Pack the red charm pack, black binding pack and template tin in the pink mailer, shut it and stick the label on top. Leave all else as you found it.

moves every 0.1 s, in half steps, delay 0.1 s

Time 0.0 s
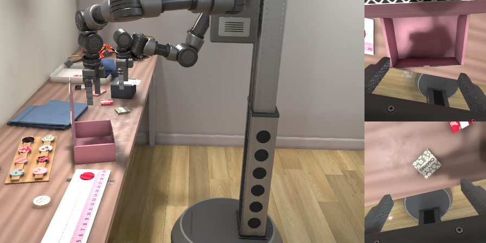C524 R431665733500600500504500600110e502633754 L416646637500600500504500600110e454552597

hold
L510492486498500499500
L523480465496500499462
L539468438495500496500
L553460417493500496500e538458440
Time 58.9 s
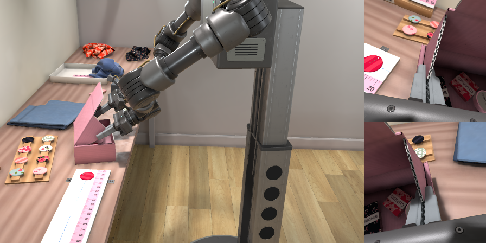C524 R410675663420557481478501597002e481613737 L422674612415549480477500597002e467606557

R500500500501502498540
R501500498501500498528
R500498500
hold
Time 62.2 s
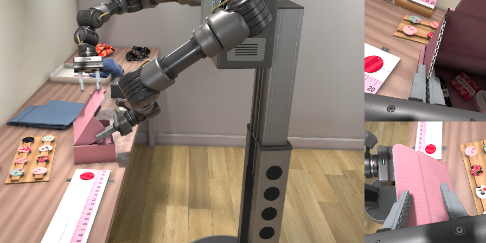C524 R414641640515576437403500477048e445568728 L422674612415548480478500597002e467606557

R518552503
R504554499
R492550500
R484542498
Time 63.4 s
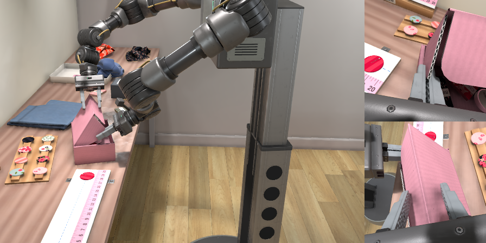C524 R412658640516576437403501477049e444577721 L422674612415549479477501597002e468607557

R498504499499502502509
R498504499499502502490
hold
hold
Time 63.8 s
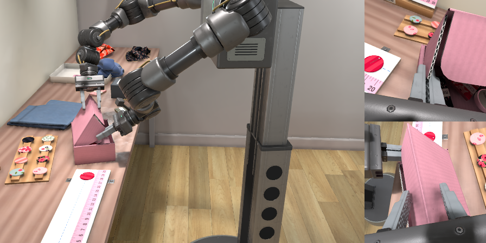C524 R412658640514576437403500477041e445577722 L422674612415549479477500597002e467607557

R502502501502500501508
hold
hold
hold
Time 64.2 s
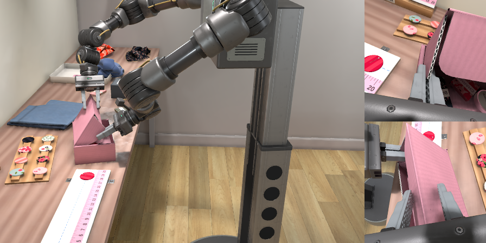C524 R412658640514577437403500477049e445577722 L422674612415549480477500597002e467607557

hold
hold
L500498500501500502514
hold
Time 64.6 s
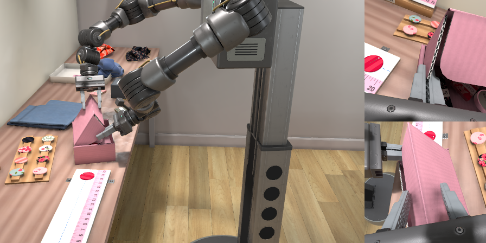C524 R413658640515577438403500477049e445577722 L422674612415549480477500597002e467607557

hold
R498502499500500500497
R498502499500500500509
hold
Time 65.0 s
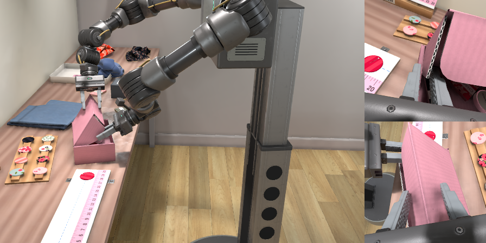C524 R413658640515577437403500477048e445577721 L422674612415548480477500597016e467606557

L510496503
L533482509
L553470511502498501500
L564464508502496501500
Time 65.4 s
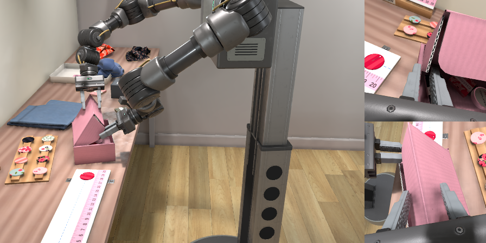C524 R413658640515577438403500477048e444577721 L428671614415548480477499597016e467606557

R502506501498500506500 L562468487
R510514503495500517500 L554478451
R517522505494502527490 L539486430500498500500e494492440
R522526504493502533500e537524552 L521494450
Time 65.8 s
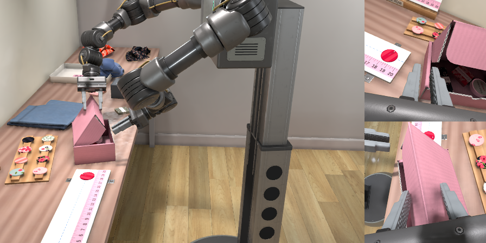C524 R414660640507576435403490477049e448579726 L439666606415549479476498597016e467605550

R522528504493500533500
R523530507493500533505 L498500499500500500500
R521532508493500533500
R517532505493502533500
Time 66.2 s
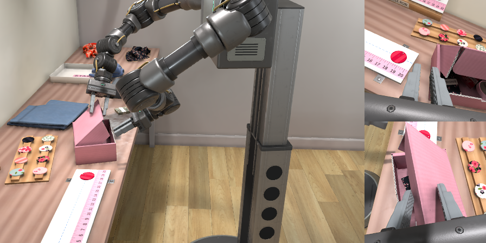C524 R418666641490572431408466478040e455585735 L439666604415549479475498597016e467605548

R515532504493502531500
R514534502491500533500
R515532504493500525500
R519524507497502510500
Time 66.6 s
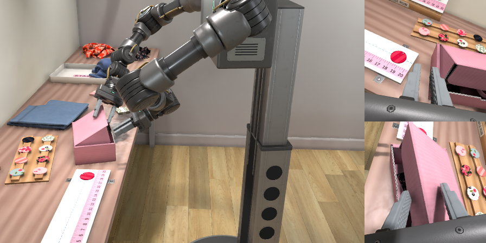C524 R421672642475564428418447481050e463593739 L439666604415549479475498597016e467605548

R521516508502502492505
R517508505506500479500
R514504502508500471508
R514504502508500465500
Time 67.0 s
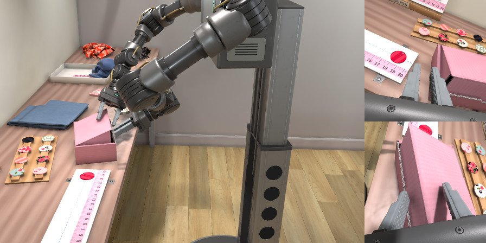C524 R425674643482569430412456480064e462592739 L439666604415549479475498597016e467605548

R514504502509500463506e465476476
R516506502510498459500
R512506501510498459500
R510510503510500459500
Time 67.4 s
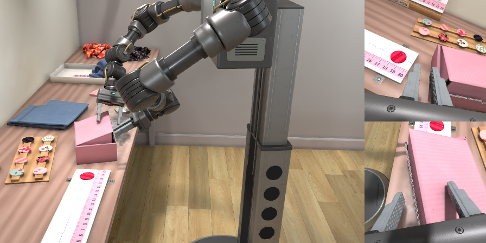C524 R428674643501575434404482478070e456588733 L439666604415549479475498597016e467605548

R506514502510500463500
R504518501509500467500
R502518499507500475500 L499500498499502498500
R502516499504500485500 L498500491498508493500
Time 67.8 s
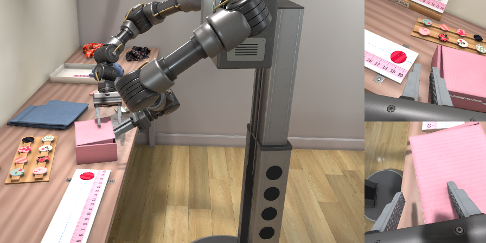C524 R428677644517576438403503478070e452587727 L439666604415549479475498597016e467605548

R500512500502500492500 L498498487498512491500
hold
hold
L502502501498500499500
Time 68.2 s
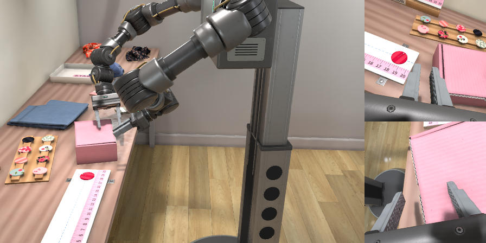C524 R428678644521576439403509478070e450588723 L439665602416552484481500598016e466604543

hold
L500500500
L498500499500502500484
R501506498 L489500503498514491500
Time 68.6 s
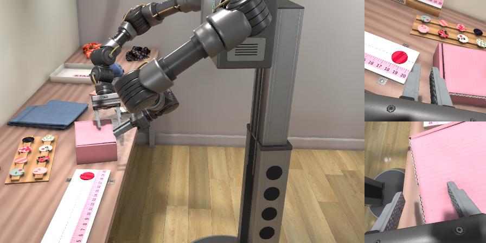C524 R428678644521576439403509478070e450588723 L439665602416552483481501598016e466604543

R501508498 L477500506493528479500
L468498511491538473500
L466498517491544473500
R500486500 L464498523493548473500
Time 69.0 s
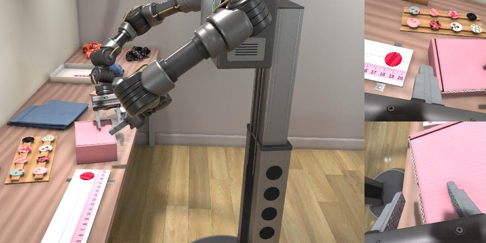C524 R428679644521576439403509478070e450588723 L434665604422563497501507600000e467603535

R501462502500500500475 L464498525495548476500e553546455
R507452540502504509500 L461500526495548480500e540536478
R518458588507510521500 L461500528497548480500e511510497
R527470624511514528500 L463506529499548483500
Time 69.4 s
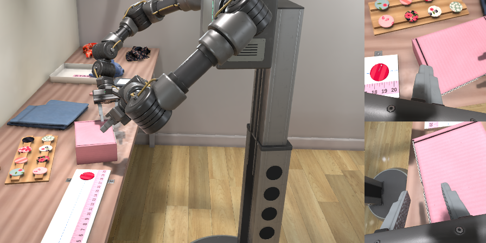C524 R430672651514579440402503481045e454583734 L426666609438576520539508592000e477612526

R532476636512516531500 L464508531499550483500
R532484634512516531500 L467514528500546485500
R533488632512516531500e604458603 L469514522503542488500
R533490630514516531500 L479516515504532493500
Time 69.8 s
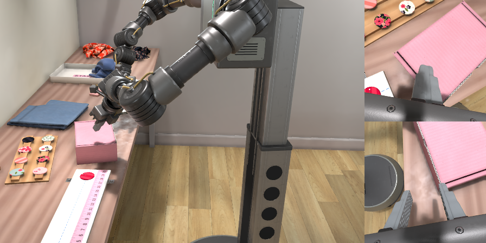C524 R436668679490584447402483492045e474575758 L419668615455581537567502575000e471606528

R533492632514516531500 L488512507502520494500
R534496635514516531500 L494506505501510498500
R534498637514516531500
R534500637514516531500
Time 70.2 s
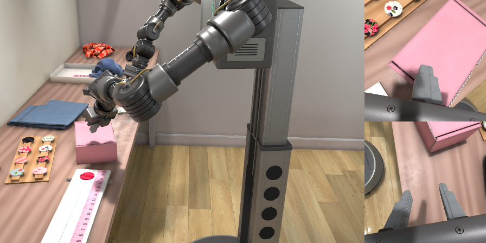C524 R443667706466584458407462500045e496567772 L417670616461582542574500568000e470604529

R532500636514518531500
R532502636516518532500
R529502637516518532500
R527504639516518532500
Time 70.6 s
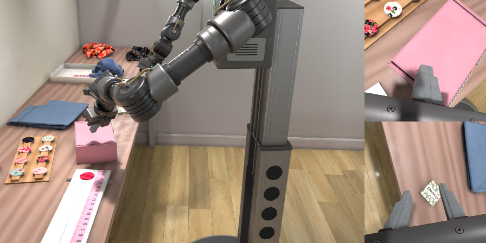C524 R449667733444578472418443505045e511559777 L417670616461582542574500568000e470604529

R526504641516518532500
R525506638516518532500
R522508640516518532500
R518508640516518532500
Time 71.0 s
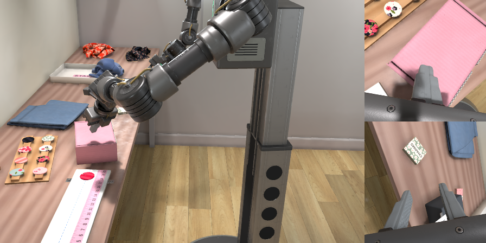C524 R455668762426567488432427507045e514560777 L417670616461582542573500568000e470604529

R514510641516518530500e483568487
R509510629515516527500e486578483
R501508613514514525500e497580480
R502508582509512519500
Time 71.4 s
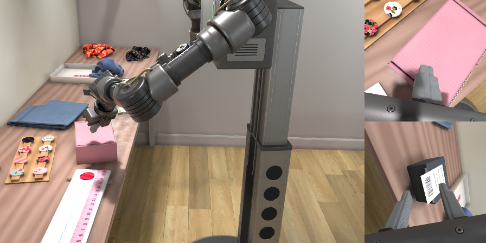C524 R457670788415552502448415504045e512574774 L417670616461582542573500568000e470604529

R500506552505510512500
R497504524502506507500
hold
hold
